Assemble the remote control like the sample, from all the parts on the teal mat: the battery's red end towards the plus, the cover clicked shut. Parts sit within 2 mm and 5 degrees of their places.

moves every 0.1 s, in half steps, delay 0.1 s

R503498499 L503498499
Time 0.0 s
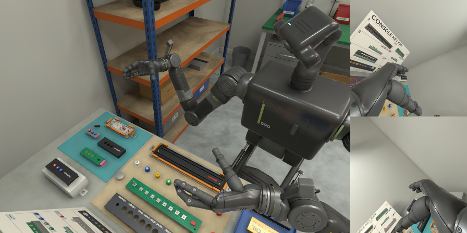C543 R462614433485498401403482515096t515488623i521606624m504606625r487607622l472604602e525687452 L510603316437490577578483561096t515512623i521394624m504394625r487393622l472396602e625640270

R504492499e504496506 L504492499e496504505
R504480501e514482515 L506478502e493508514
R506462502499500502500e524464523 L505460504499500502500e489500526
R506448502e525450526 L505444504e489486532
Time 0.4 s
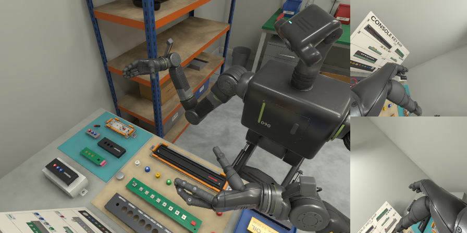C543 R462610433485498401403482515096t515488623i521606624m504606625r487607622l472604602e527683454 L511599316437490577578483561096t515512623i521394624m504394625r487393622l472396602e624641272

R506438502e520442528 L506436502e489476532
R504438501e514442526 L504440499e490470528
R503444499e514446520 L503448499e493468525
R501450498e514448515 L501452496e496466524
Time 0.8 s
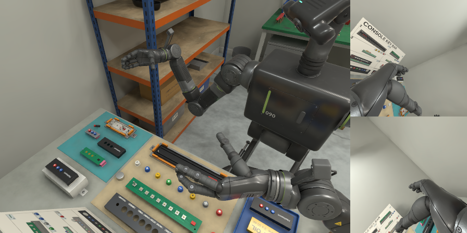C543 R462600434485498401403481515096t515488623i521606624m504606625r487607622l472604602e530675458 L511589316437490577578484561096t515512623i521394624m504394625r487393622l472396602e622637276

R501452498e515450512 L501454498e496464522
R501452498e512450513 L501454498e496464522
R501454498e513452511 L501456498e496466522
R501454496e512450513 L501456498e495468521
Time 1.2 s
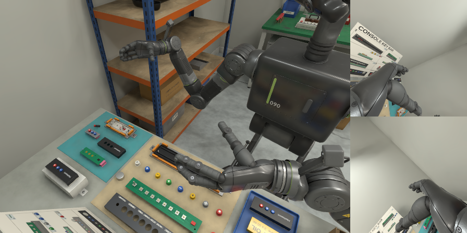C543 R462590434485498401403481515096t515488623i521606624m504606625r487607622l472604602e533663462 L511579316437490577578484561096t515512623i521394624m504394625r487393622l472396602e622629281

R501456498e514450514 L499458496e494470523
R499462496e519454513 L499466496e495476526
R499476496e520464509 L499478496e495488526
R501490496501500498500e514482507 L499494496501500498500e493502519
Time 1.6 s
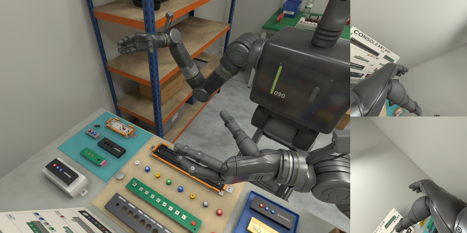C543 R462584433485498401403481515096t515488623i521606624m504606625r487607622l472604602e535656464 L511573316437490577578484561096t515512623i521394624m504394625r487393622l472396602e621624285

R501498498e507494505
hold
hold
hold
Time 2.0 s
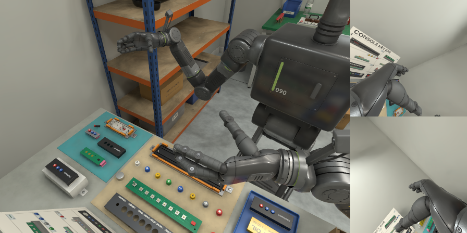C543 R462584433485498401403482515096t515488623i521606624m504606625r487607622l472604602e537654465 L510573316437490577578483561096t515512623i521394624m504394625r487393622l472396602e621625287

R517534493506500496500
R530574487510498491500
R542606483514498486500
R544610484514498484500
R546612484516498484500
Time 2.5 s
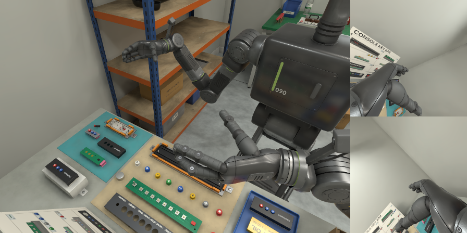C543 R466595431486504401402487514096t515488623i521606624m504606625r487607622l472604602e546657462 L510573316437490577578483561096t515512623i521394624m504394625r487393622l472396602e620624287

R546612484516498484500
R548612485516498484500
R549612487514498484500e588508467
R549612487514498484500e584504466
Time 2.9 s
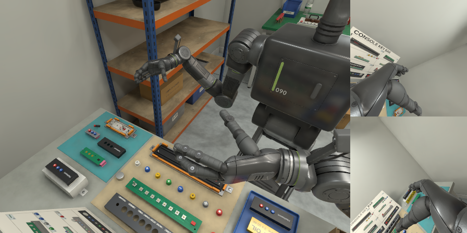C543 R476620429488516402401497512096t515488623i521606624m504606625r487607622l472604602e569661455 L511573316437490577578483561096t515512623i521394624m504394625r487393622l472396602e620624287

R549610487514498484500e587492482
R551610488516496484500e598474517
R552610491516496484500e603456545
R554610491516498484500e597446555
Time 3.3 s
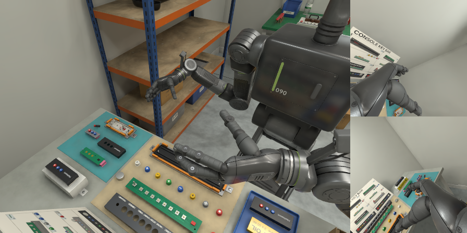C543 R485642426492526404401506510096t515488623i521606624m504606625r487607622l472604602e587657456 L511573316437490577578483561096t515512623i521394624m504394625r487393622l472396602e620624287

R553608493514500484500e585442555
R555608494514498484500e569440556
R555608494514498484500e552440556
R555608494516498484500e539440558
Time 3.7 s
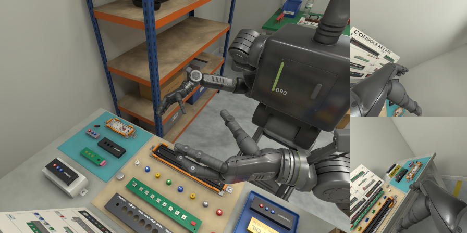C543 R495661425495535406402515510096t515488623i521606624m504606625r487607622l472604602e598649464 L511573316437490577578483561096t515512623i521394624m504394625r487393622l472396602e620625287

R557608495516498484500e526442558
R556606496516498484500e510446561
R560608498514498484500e506460542
R560608498514498484500e502474530
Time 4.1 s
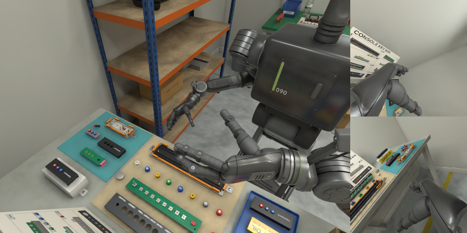C543 R507685425501545411404525511096t515488623i521606624m504606625r487607622l472604602e604637477 L511573316437490577578484561096t515512623i521394624m504394625r487393622l472396602e620624287

R560604498514498484500e501486515
R562606498517498483500e501496504
R561606500517498483500
R563604501516498484500e498508493
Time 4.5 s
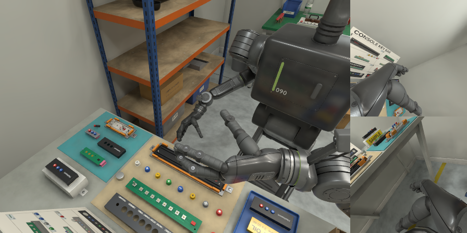C543 R519706425508553415407534513096t515488623i521606624m504606625r487607622l472604602e605636478 L511573316437490577578483561096t515512623i521394624m504394625r487393622l472396602e620624287

R564604499516498484500e480502516
R565604502516498484500e463496534
R566604504517498483500e451500538
R568604507517498483500e457510521
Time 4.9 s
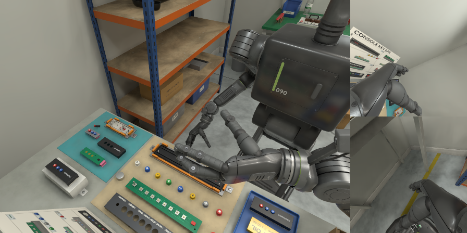C543 R530724425514559420410541515096t515488623i521606624m504606625r487607622l472604602e601636480 L511573316437490577578483561096t515512623i521394624m504394625r487393622l472396602e620624287

R566600506516498484500e472522496
R564592505514498486500
R556576505513498488500
R535548504
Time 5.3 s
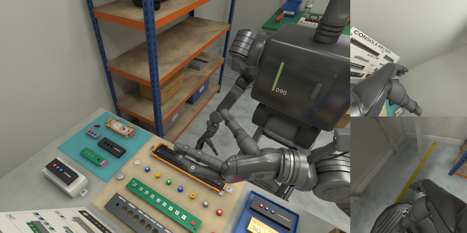C543 R543743427521564426414549518096t515488623i521606624m504606625r487607622l472604602e596640480 L511573316437490577578484561096t515512623i521394624m504394625r487393622l472396602e620624287

R515520501506500496500
hold
R498498499
hold
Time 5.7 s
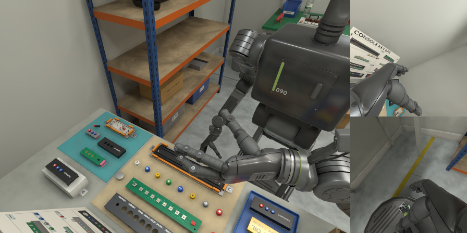C543 R548750427523566429416551520096t515488623i521606624m504606625r487607622l472604602e595642478 L511573316437490577578483561096t515512623i521394624m504394625r487393622l472396602e620624287

B500498498
B501492492
B501483484
B502474474
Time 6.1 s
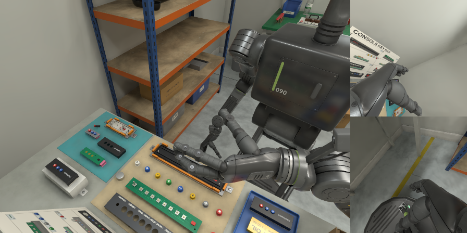C543 R547749428523566429416551521096t515488623i521606624m504606625r487607622l472604602e595642479 L510573317438490578578484560096t515512623i521394624m504394625r487393622l472396602e619624288

B502465465
B503457457
B503449451
B503443445
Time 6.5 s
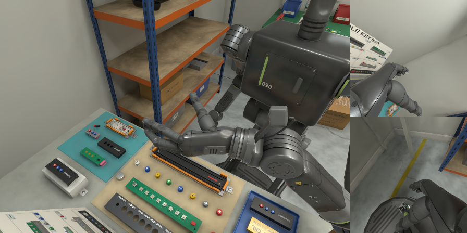C543 R539749445515566427419551530096t515488623i521606624m504606625r487607622l472604602e591642492 L489573338447490584584483551096t515512623i521394624m504394625r487393622l472396602e590624300

B503438439
B502436436
B502433434
B502430431
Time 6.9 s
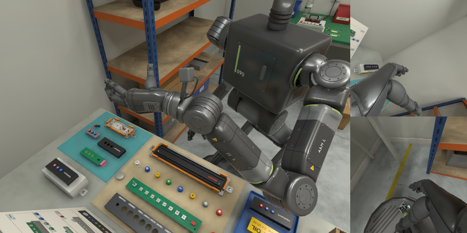C543 R530750469504566425425551541096t515488623i521606624m504606625r487607622l472604602e590642506 L465573371460490591591483538096t515512623i521394624m504394625r487393622l472396602e563624315

B503430431
B503431432
B503433434
B502437438
